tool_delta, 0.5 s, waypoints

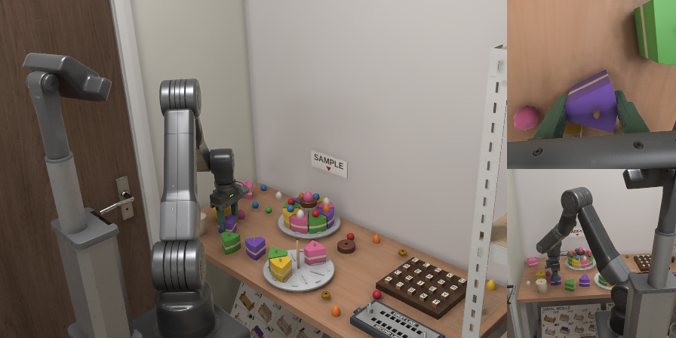R -146 962 1702, 0 100 0, -62 0 -78, 53. Base. Camera 999, -3 41 91, 100 7 0

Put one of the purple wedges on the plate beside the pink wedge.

R523502463500500480490
